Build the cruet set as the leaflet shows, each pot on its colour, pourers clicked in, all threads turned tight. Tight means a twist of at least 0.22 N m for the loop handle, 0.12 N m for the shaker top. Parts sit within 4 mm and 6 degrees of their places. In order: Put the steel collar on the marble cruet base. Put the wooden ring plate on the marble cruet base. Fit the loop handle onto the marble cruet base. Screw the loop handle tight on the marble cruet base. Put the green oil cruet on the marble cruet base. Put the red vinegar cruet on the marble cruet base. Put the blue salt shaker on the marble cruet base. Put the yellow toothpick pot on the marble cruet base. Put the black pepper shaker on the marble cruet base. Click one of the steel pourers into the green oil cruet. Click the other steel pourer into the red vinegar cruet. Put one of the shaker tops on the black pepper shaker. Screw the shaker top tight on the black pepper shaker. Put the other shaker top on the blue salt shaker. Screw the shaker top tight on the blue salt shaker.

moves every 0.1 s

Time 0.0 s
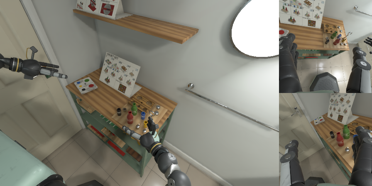C543 R505647346452520585587525543126t500425645i523574647m500574647r477574647e513674231 L401602392567557548570476432126t500576645i523426647m500426647r477426647e293600366

R500499499 L500499499
R500497499 L500497499
R500490499e500491501 L500490499e500491500
R500482499e500482500 L500482498e500482500
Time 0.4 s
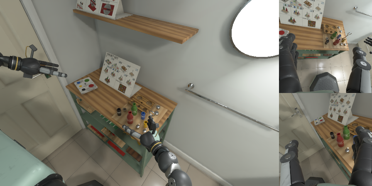C543 R506644347452520585587525543126t500425645i523574647m500574647r477574647e514673231 L401599392567557548570476433126t500576645i523426647m500426647r477426647e294599367

R500476498e501477501 L500475498e501478502
R499475498e502478502 L500475498e502478503
R500475499e502478502 L500476499e501478502
R500479500e500479501 L500479499e500480501
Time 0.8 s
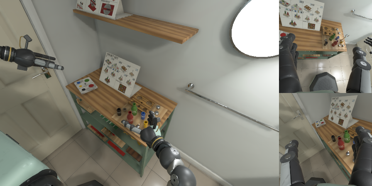C543 R505634346452521585587525543126t500425645i523574647m500574647r477574647e514663232 L401589392567557548570476433126t500576645i523426647m500426647r477426647e294589367

R500480499e499480500 L500480499e500481500
R500485499e497482498 L500485499e498482497
R500493498e498490498 L500493498
hold
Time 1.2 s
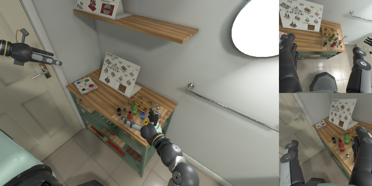C543 R505629346452521585587525543126t500425645i523574647m500574647r477574647e513655231 L401584392567557548570476432126t500576645i523426647m500426647r477426647e293582366

hold
hold
hold
hold
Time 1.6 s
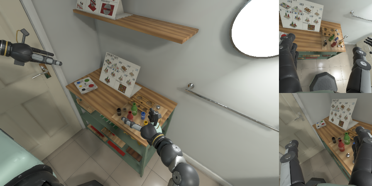C543 R506629346452521585587525543126t500425645i523574647m500574647r477574647e513656231 L401584392567557548570476433126t500576645i523426647m500426647r477426647e294582366

B506501496
B517501490
B529502483
L501502506 B539503477
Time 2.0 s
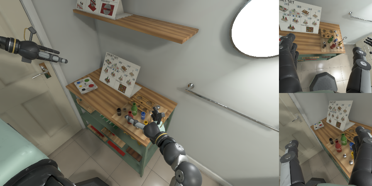C543 R511628349455520587588525540126t500425645i523574647m500574647r477574647e515656234 L408584399568557546567476430126t500576645i523426647m500426647r477426647e299582376

B547503472
B553503469
B556503467
B556503467
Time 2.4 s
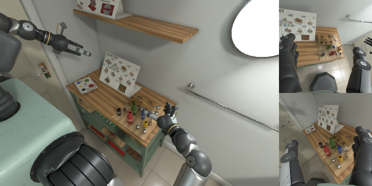C543 R529629361463521591592525531126t500425645i523574647m500574647r477574647e521656244 L431585420572557539560476424126t500576645i523426647m500426647r477426647e319582405

B554503468
B549503471
R500499498 B540503476
B531502481
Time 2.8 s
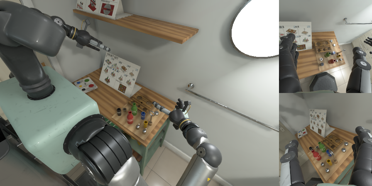C543 R545629369471521593594525524126t500425645i523574647m500574647r477574647e527656253 L453585436575557533554476419126t500576645i523426647m500426647r477426647e340582430

B520501488
hold
hold
hold
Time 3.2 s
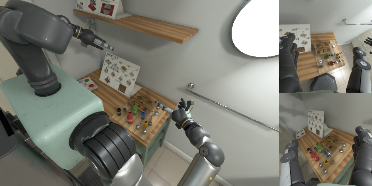C543 R547629369472520594594525523126t500425645i523574647m500574647r477574647e529656255 L455584437576557532553476418126t500576645i523426647m500426647r477426647e345582436

hold
hold
hold
hold
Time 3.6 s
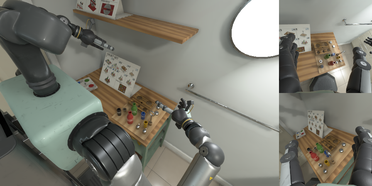C543 R548629370472521594594525522126t500425645i523574647m500574647r477574647e529656255 L456585438576557532553476419126t500576645i523426647m500426647r477426647e345582436

hold
hold
hold
E502500
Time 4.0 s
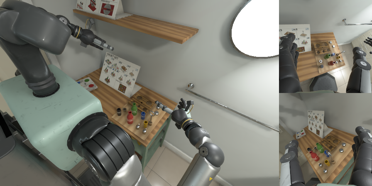C543 R547629369472521594594525523126t500425645i523574647m500574647r477574647e529656255 L455584437576557532553476419126t500576645i523426647m500426647r477426647e345582436

E519504
E548510
E579516
E600520
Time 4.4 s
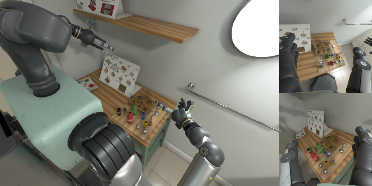C543 R548629369472521594594525523126t500425645i523574647m500574647r477574647e529656255 L456584437576557532553476419126t500576645i523426647m500426647r477426647e345582436

E601521
E582517
hold
hold
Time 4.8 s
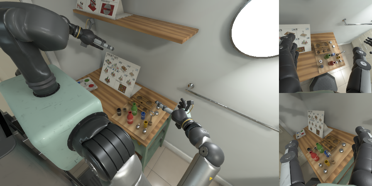C543 R547629369472521594594525523126t500425645i523574647m500574647r477574647e529656255 L456584437576557532553476419126t500576645i523426647m500426647r477426647e345582436

hold
hold
hold
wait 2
R505502488500503500500e494494483 L502507499498501501500t500497500i500503500m500503500r500503500e503505502
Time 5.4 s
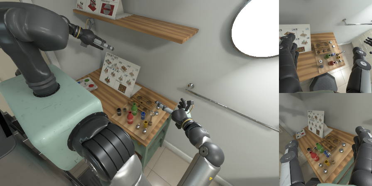C543 R547629369472521594594525523126t500425645i523574647m500574647r477574647e529656255 L456584437576557532553476419126t500576645i523426647m500426647r477426647e345582436

R512504477500507500500e485493472 L506517499497503502500t500494500i500506500m500506500r500506500e501507501
R516505469500510500500e477498475 L511530497494505504500t500491500i500509500m500509500r500509500e495506498
R518505465500511500500 L514541496490507506500t500490500i500510500m500510500r500510500e497506498
R521507462500513500500 L515550495487509510500t500490500i500510500m500510500r500510500e508510506
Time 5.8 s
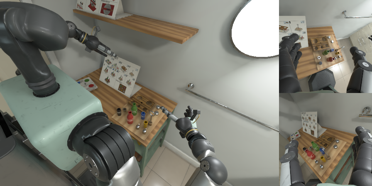C543 R555631357485521597596525510126t500425645i523574647m500574647r477574647e521654244 L460597436574564521548470418114t500567645i523435647m500435647r477435647e345585436

R523509460500514500500 L516555493486510513500t500492500i500511500m500511500r500511500e521512513
R525509458500514500500 L515556491486509517500t500493500i500511500m500511500r500511500e532507517
R526508456500514500500 L514556489488508520500t500494500i500511500m500511500r500511500e539497518
R524509457500514500500 L513554488492507522500t500494500i500511500m500511500r500511500e546489518
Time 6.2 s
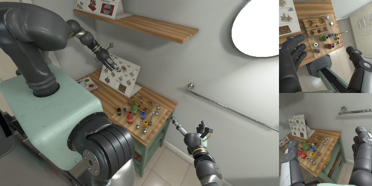C543 R567635340505521598596525489126t500425645i523574647m500574647r477574647e507656238 L467622433558581495545463419093t500559646i523448647m500448647r477448647e357588443

R524508457500515500500 L514556487495505524500t500493500i500511500m500511500r500511500e555484518
R522508460500513500500 L513555487499503524500t500492499i500512500m500512500r500512500e561478513
R520507464500512500500 L513556487503501523500t500491499i500512500m500512500r500512500e567474507
R517506469500511500500 L512557486507500522500t500490500i500511500m500511500r500511500e572473501
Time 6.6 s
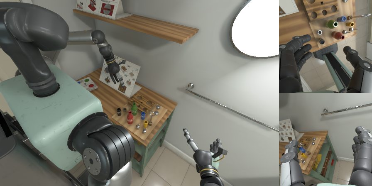C543 R578639323525521595592525470126t500425645i523574647m500574647r477574647e497656235 L473647428526596488551476418072t500551645i523461647m500461647r477461647e382579450

R514505475500509500500 L511556486509499520500t500490500i500505500m500505500r500505500e575473494
R507502485 L510552487510499516500t500490500i500504500m500504500r500504500e573478487
L509547489510499512500t500490500e566486483
L505537492507499507500t500490500e545498487
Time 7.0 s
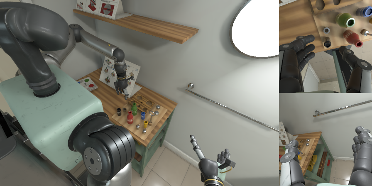C543 R583640316532521592589526463126t500425645i523574647m500574647r477574647e494656234 L477670423500600500556500417055t500541645i523468647m500468647r477468647e414570447

L502524496t500494499i500505499m500505499r500505499e522507494
L499511498501500500500t500499500i500501500m500501500r500501500
Lt500498500
R499499500 Lt500498500
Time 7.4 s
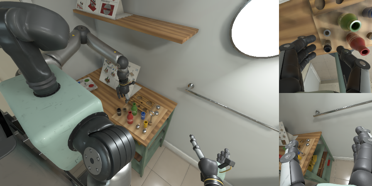C543 R582640317532521592589525463126t500425645i523574647m500574647r477574647e494656234 L478677422498600503556504417048t500536645i523470647m500470647r477470647e420571446

Lt500497500
hold
hold
R498498500
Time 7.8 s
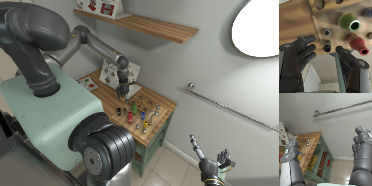C543 R583640316532521592589525463126t500425645i523574647m500574647r477574647e495656234 L478677421498600503556504417046t500533645i523469647m500469647r477469647e420571446

R497497500 L497499500
hold
hold
hold
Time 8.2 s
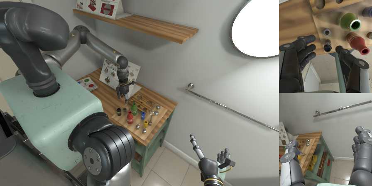C543 R583640316532521592589525463126t500425645i523574647m500574647r477574647e495656234 L478677421498600503556504417046t500533645i523469647m500469647r477469647e420571446

L499509500
L498521499
L497535498
L498543498
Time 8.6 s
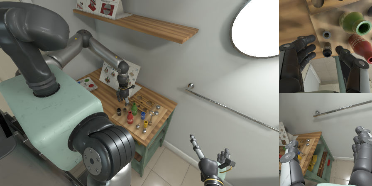C543 R583640316532521592589525463126t500425645i523574647m500574647r477574647e495656234 L477688421497600503556504417046t500533645i523469647m500469647r477469647e422577446

L499538499
L499526499
L499512499
L499503499
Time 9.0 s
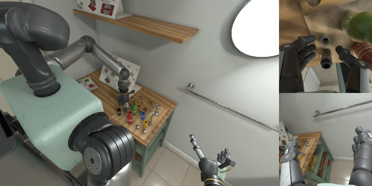C543 R583640316532521592589525463126t500425645i523574647m500574647r477574647e495656234 L478698421498600503556504417046t500533645i523469647m500469647r477469647e424585446

hold
hold
L499509501
L499518502
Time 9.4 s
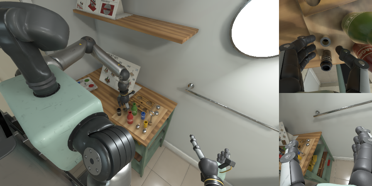C543 R583640316532521592589525463126t500425645i523574647m500574647r477574647e494656234 L478701421498600503556504417046t500533645i523469647m500469647r477469647e425586446

L499520502
L499518501t500498500i500502500m500502500r500502500
L499514500t500499500i500501500m500501500r500501500
L499511500t500495499i500503499m500503499r500503499
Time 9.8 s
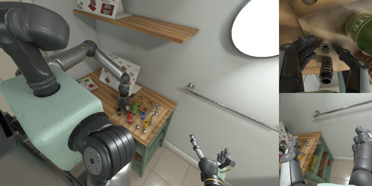C543 R583640316532521592589525463126t500425645i523574647m500574647r477574647e495656234 L478708421498600503556504417044t500532645i523470647m500470647r477470647e426591445

L499506500t500498500i500502500m500502500r500502500
Lt500498500
L498500500t500493498i500504499m500504499r500504499
Lt500489498i500506499m500506499r500506499
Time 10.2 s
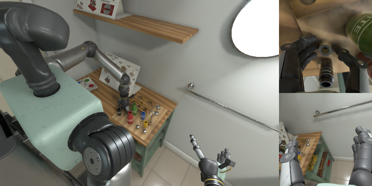C543 R583640316532521592589525463126t500425645i523574647m500574647r477574647e494656234 L478709421498600503556504417037t500528644i523473646m500473646r477473646e426592445

Lt500485496i500508498m500508498r500508498
Lt500487497i500507499m500507499r500507499
Lt500489497i500507499m500507499r500507499
Li500506500m500509499r500506500
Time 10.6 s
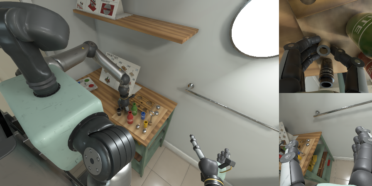C543 R583640316532521592589525463126t500425645i523574647m500574647r477574647e494656234 L478709421498600503556504417025t500518642i523482645m500476646r477482645e426593445

Lm500511498
Lt500493498i500504499m500513497r500504499
Lt500492498i500503499m500514497r500503499
hold
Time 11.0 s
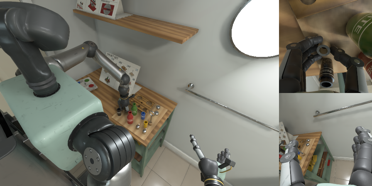C543 R583640316532521592589525463126t500425645i523574647m500574647r477574647e494656234 L478709421498600503556504417024t500518643i523486644m500476647r477486644e426593445

Li500502500r500502500
Lt500491497
L499496501t500490497m500514496
L498488501i500501500r500501500
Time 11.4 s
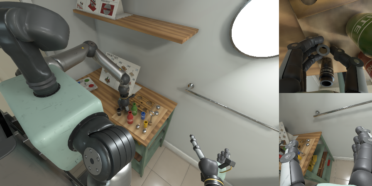C543 R583640316532521592589525463126t500425645i523574647m500574647r477574647e494656234 L478708421498600503556504417024t500517643i523487644m500476647r477487644e426592445

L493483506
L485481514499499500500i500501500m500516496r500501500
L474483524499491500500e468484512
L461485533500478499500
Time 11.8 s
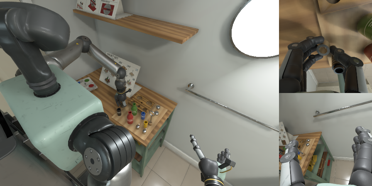C543 R583640316532521592589525463126t500425645i523574647m500574647r477574647e494656234 L469701429498600503564503423024t500517643i523488644m500476648r477488644e417586448

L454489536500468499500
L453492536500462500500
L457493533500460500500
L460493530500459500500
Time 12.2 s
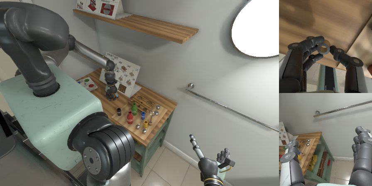C543 R582640317532521592589525463126t500425645i523574647m500574647r477574647e494656234 L450697443497600501595503470017t500515643i523488644m500480647r477488644e393585451

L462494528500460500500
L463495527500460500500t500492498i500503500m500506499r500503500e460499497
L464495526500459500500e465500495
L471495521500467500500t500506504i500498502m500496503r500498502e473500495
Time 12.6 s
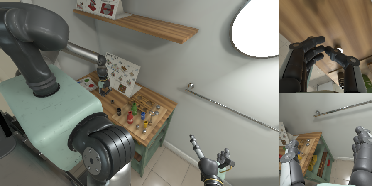C543 R582640317532521592589525463126t500425645i523574647m500574647r477574647e495656234 L434695454497600499595503530000t500506640i523490644m500491644r477490644e374585449

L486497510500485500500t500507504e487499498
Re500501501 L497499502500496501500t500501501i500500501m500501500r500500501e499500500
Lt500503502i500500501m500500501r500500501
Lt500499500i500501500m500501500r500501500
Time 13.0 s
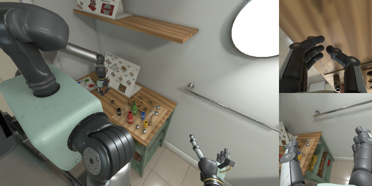C543 R583640317532521592589525463126t500425645i523574647m500574647r477574647e495657234 L432695455497600498593504537005t500511643i523489646m500489646r477489646e371586448

Lt500504502i500499501m500498501r500499501
Lt500502501m500499500
L501500498t500505501i500497500m500496500r500497500
L508502493500499500500t500507501i500494500m500493500r500494500
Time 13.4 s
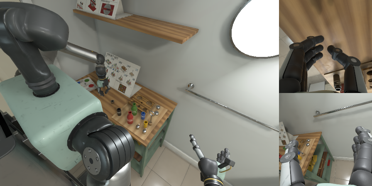C543 R582640317532521592589525463126t500425645i523574647m500574647r477574647e495656234 L432695455496600498593504537010t500514645i523487647m500487646r477487647e372586449

L517504486500498500500t500510501i500491500m500491500r500491500
L527508478500496500500t500512500i500488500m500489500r500488500
L531509475500495499500t500513500i500488500m500488500r500488500
L527508479501496499500t500511500i500489500m500489500r500489500
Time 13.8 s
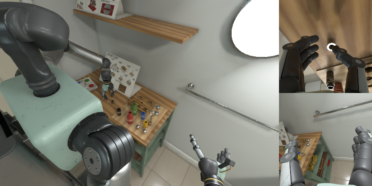C543 R583640317532521592589525463126t500425645i523574647m500574647r477574647e495656234 L444699446497600498590504542034t500527645i523475647m500475646r477475647e382588451

L517506486t500508500
L507503493500499500500
hold
hold
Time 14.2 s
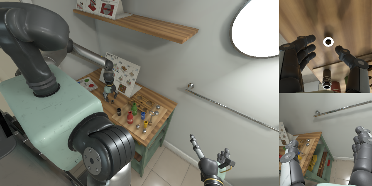C543 R583640317532521592589525463126t500425645i523574647m500574647r477574647e495656234 L448700444497600499590504544046t500532645i523469647m500469646r477469647e388589451

hold
L502508501
L504517502
L503519502
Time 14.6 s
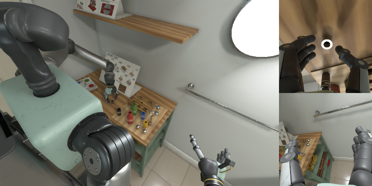C543 R583640316532521592589525463126t500425645i523574647m500574647r477574647e495656234 L449705445497600498590504544046t500533645i523469647m500469646r477469647e390592451

L501517501500500499500t500498500i500502500m500502500r500502500e507505500
Re501500500 L499514499t500499500i500501500m500501500r500501500e504505500
L498510499t500495499i500503500m500502500r500503500
Lt500498500i500502500r500502500
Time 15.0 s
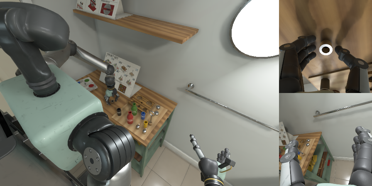C543 R583640317532521592589525463126t500425645i523574647m500574647r477574647e495656234 L449710445497600498590503544043t500530645i523471647m500470646r477471647e392594451

L499502500i500501500r500501500
Lt500493498i500504499m500504499r500504499
Lt500499500i500502500m500501500r500502500
Lt500496500i500505500m500504500r500505500
Lt500495501i500507501m500506501r500507501
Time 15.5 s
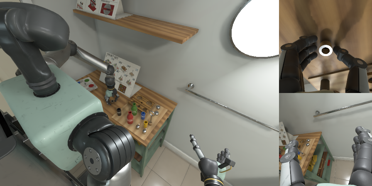C543 R583640317532521592589525463126t500425645i523574647m500574647r477574647e495656234 L449711445497600498590503544037t500527644i523474646m500473646r477474646e392595451

Lt500491500i500510500m500510500r500510500
Lt500489500i500511500m500511500r500511500
Lt500490500i500506500m500511500r500506500
Lt500501500i500506500m500500499r500506500
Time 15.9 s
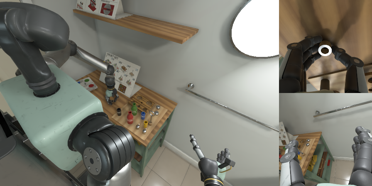C543 R583640317532521592589525463126t500425645i523574647m500574647r477574647e495656234 L449710445497600499590503544025t500521646i523485647m500478648r477485647e392595451

L498500499t500496498i500501499m500505498r500501499
Lt500490496i500503498m500508497r500503498
Lt500483493i500505497m500510497r500505497
Lm500511497
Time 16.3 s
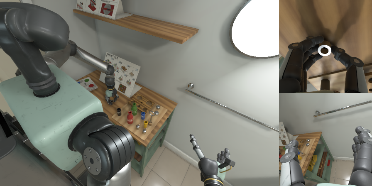C543 R583640317532521592589525463126t500425645i523574647m500574647r477574647e495656234 L449711445497600498590503544024t500520645i523488645m500477647r477488645e392595451

Lt500486495i500504499m500513496r500504499
Lt500489496m500516496
Lm500517495
Li500501500r500501500
L499496500
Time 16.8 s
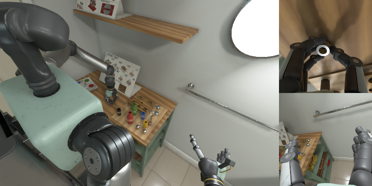C543 R583640317532521592589525463126t500425645i523574647m500574647r477574647e495656234 L449711445497600498590503544024t500517644i523492644m500475648r477492644e392595451

L499489500
L495483503
L486482509500499500500
L474484518500493500500
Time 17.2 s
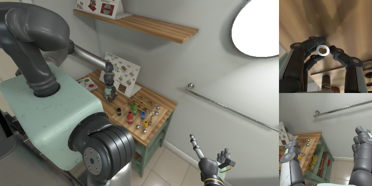C543 R583640317532521592589525463126t500425645i523574647m500574647r477574647e495656234 L446705446497600498590503544024t500517644i523492644m500475648r477492644e387591451

L463486527500483500500
L455487532500473500500
Re500500500 L453488533500467499500e455495491
L455488533500464499500
